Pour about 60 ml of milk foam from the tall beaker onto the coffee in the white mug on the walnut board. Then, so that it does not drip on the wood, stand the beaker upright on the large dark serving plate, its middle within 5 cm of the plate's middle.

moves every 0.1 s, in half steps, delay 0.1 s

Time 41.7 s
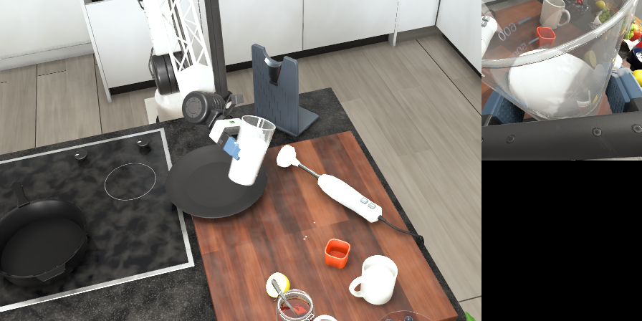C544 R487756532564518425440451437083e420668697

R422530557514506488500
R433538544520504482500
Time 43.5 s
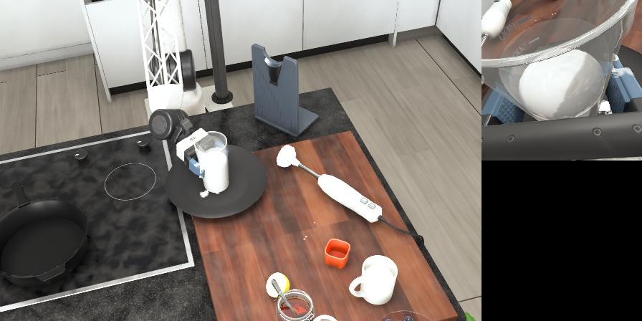C544 R463783547568521430428500430083e418667697

hold
hold
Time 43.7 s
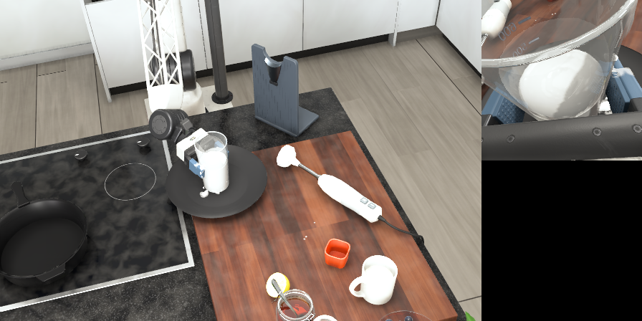C544 R463783547568521430428500430083e418667697

hold
hold
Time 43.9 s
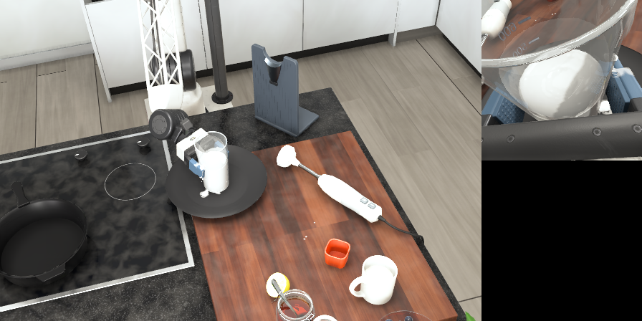C544 R463783547568521430428500430083e418667697

hold
hold
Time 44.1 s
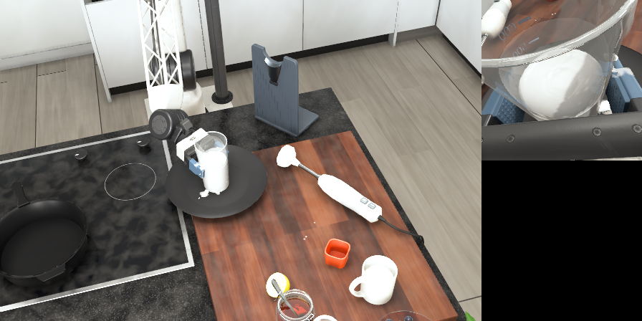C544 R463783547568521430428500430083e418667697

hold
hold
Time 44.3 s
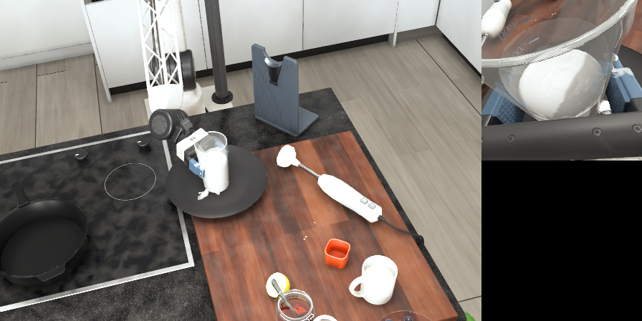C544 R463783547568521430428500430083e418667697

R500500500500500500500
hold
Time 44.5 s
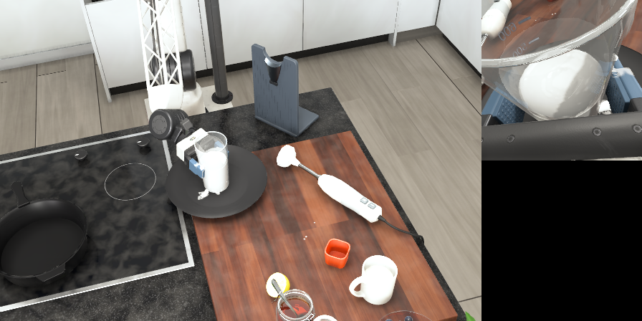C544 R463783547568521430428500430083e418667697

hold
hold
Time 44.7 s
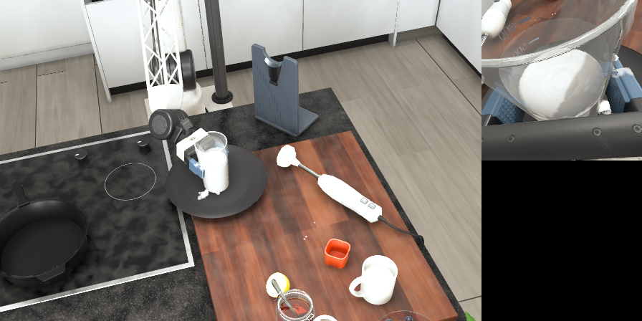C544 R463783547568521430428500430083e418667697

R500500500500500500511
hold
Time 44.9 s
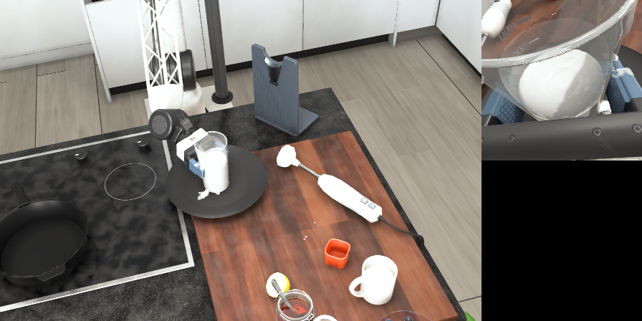C544 R463783547568521430428500430083e418667697

hold
hold
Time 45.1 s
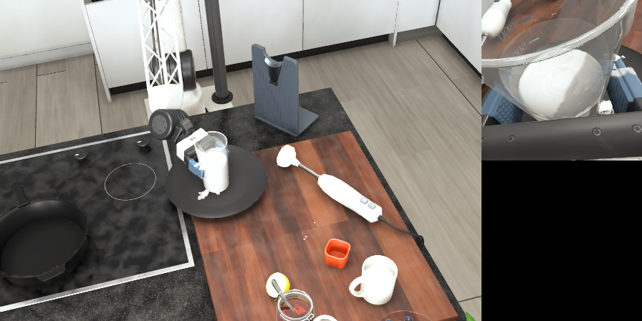C544 R463783547568521430428500430093e418667697

R498500501
R491500508
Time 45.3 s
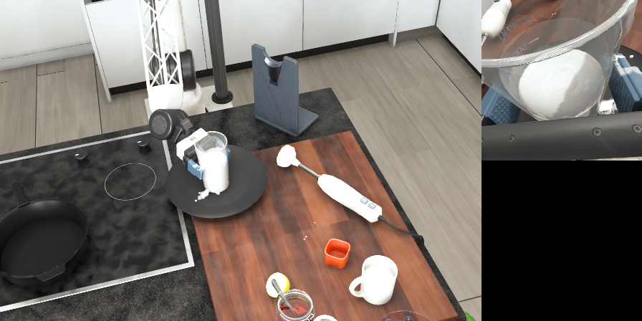C544 R463783547568521430428500430094e418667697

R482500517
R468496532
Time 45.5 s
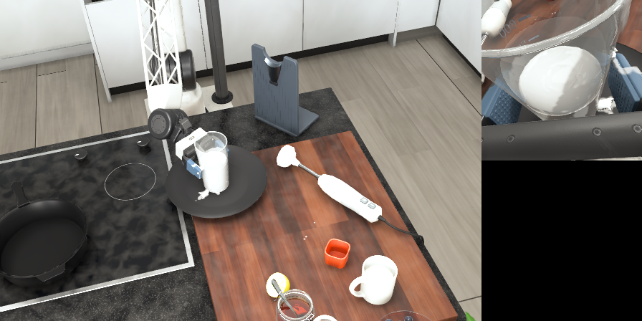C544 R462783548568521430428500430094e418666697

R457488546
R449476552
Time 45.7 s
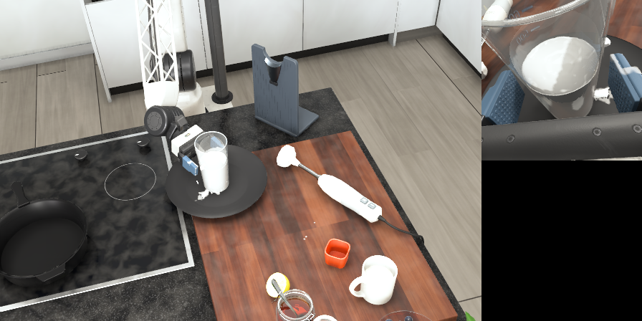C544 R458782552568521430428500430094e417666701

R446460554
R449440552
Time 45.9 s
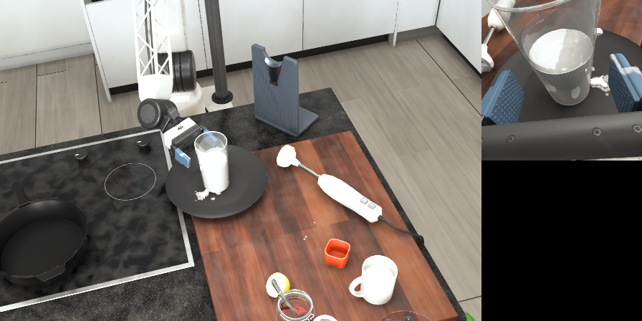C544 R452779558568521430428500430094e417665708

R455424547
R462428538
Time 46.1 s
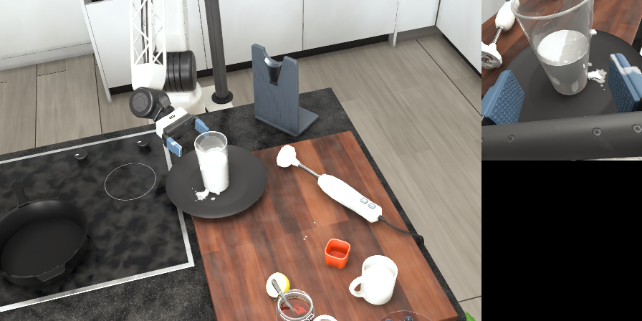C544 R447772563568520430428500430094e417663717

R470442529
R482462520
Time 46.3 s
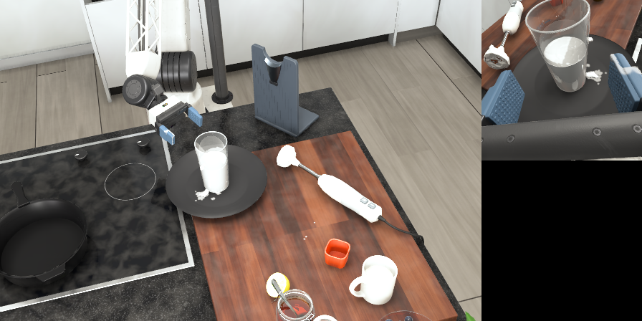C544 R443765567568521430428500430094e418662726

R490478510
R496490505
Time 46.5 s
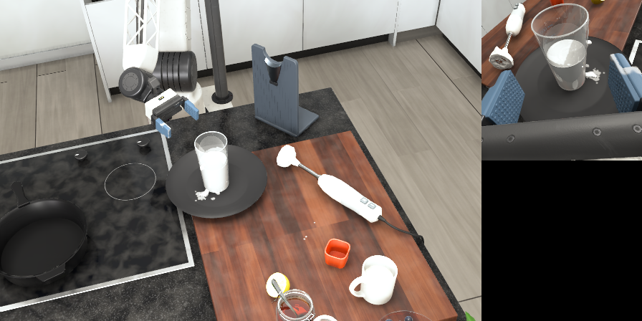C544 R441761569568521430428500430094e419662731

R498496501
hold
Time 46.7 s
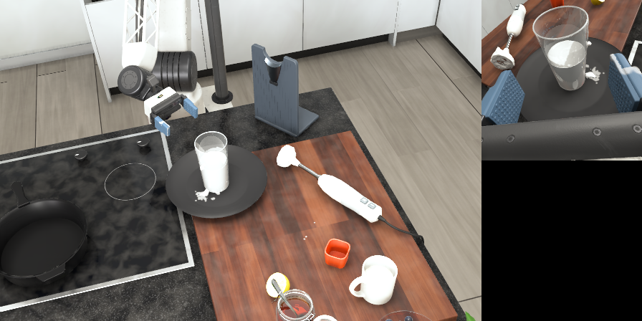C544 R441761569568521430428500430094e420662733

hold
hold
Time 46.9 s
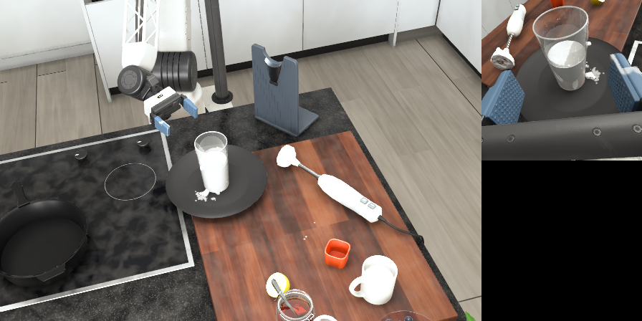C544 R441760569568521430428500430094e420662733

hold
hold
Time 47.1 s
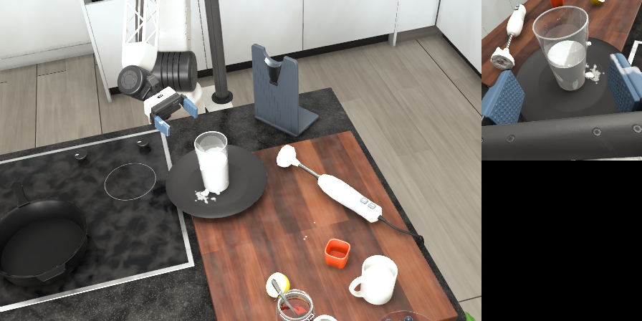C544 R441760569568521430428500430094e420662733

hold
hold
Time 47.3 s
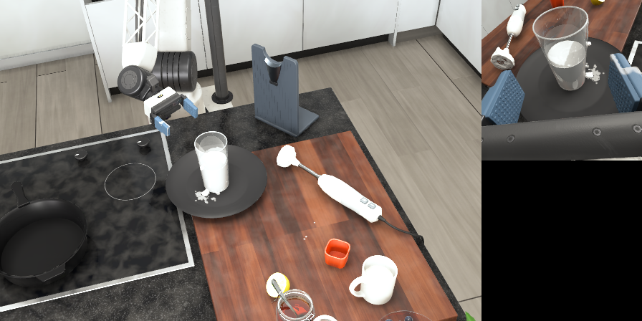C544 R441760569568521430428500430094e420662733

hold
hold
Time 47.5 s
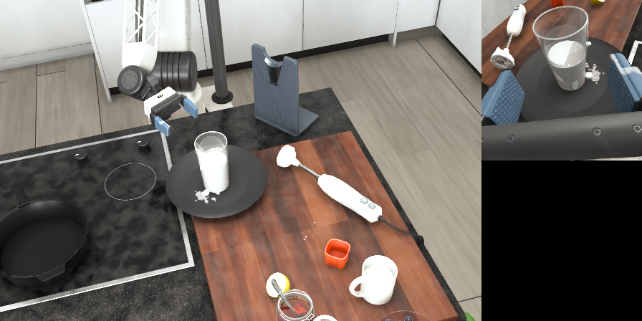C544 R441760569568521430428500430094e420662733

hold
hold
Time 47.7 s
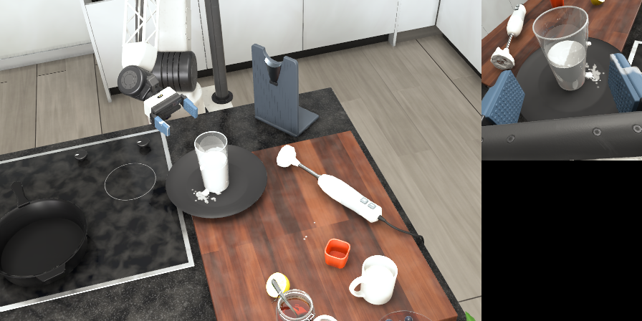C544 R441760569568521430428500430094e420662733

hold
hold
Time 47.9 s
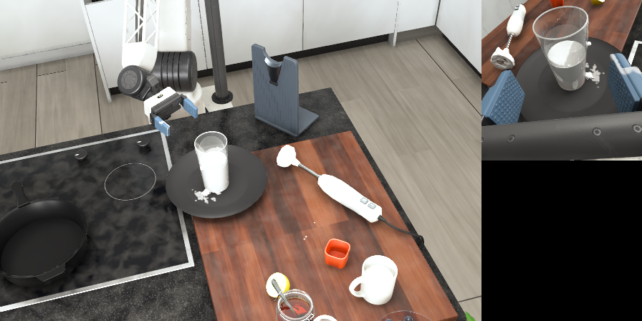C544 R441760569568521430428500430094e420662733

hold
hold
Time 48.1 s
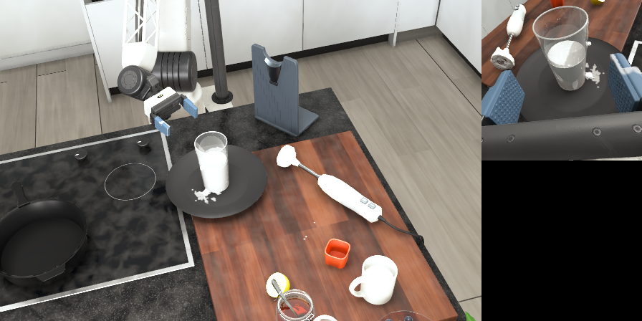C544 R441760569568521430428500430094e420662733

hold
hold
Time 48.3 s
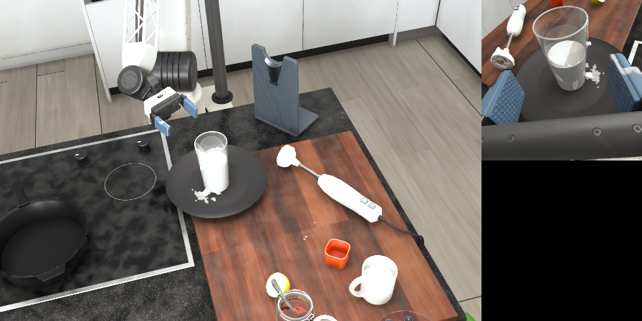C544 R441760569568521430428500430094e420662733

hold
hold
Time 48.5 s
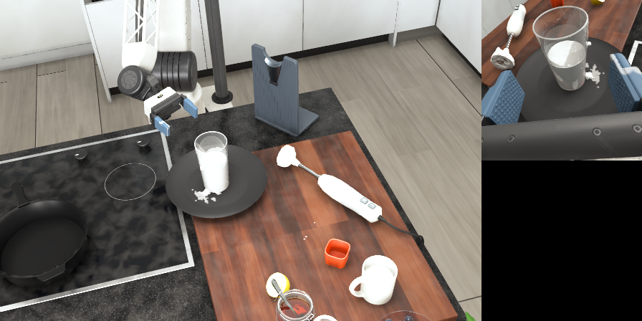C544 R441760569568521430428500430094e420662733

hold
hold
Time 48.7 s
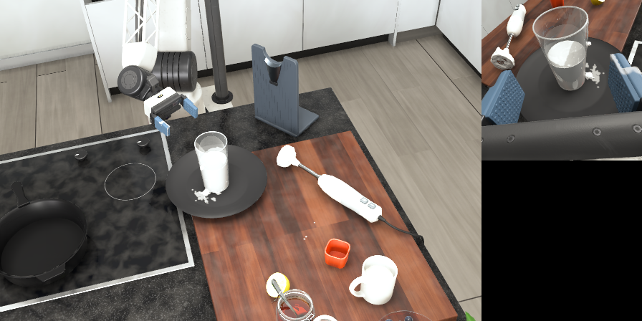C544 R441760569568521430428500430094e420662733

hold
hold
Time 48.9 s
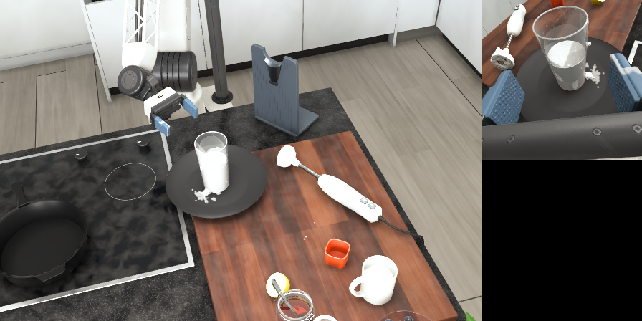C544 R441760569568521430428500430094e420662733

hold
hold
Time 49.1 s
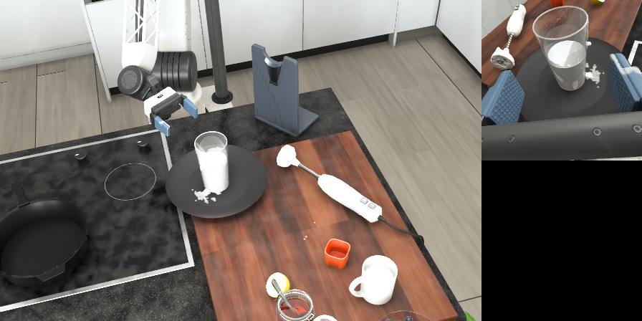C544 R441760569568521430428500430094e420662733

done
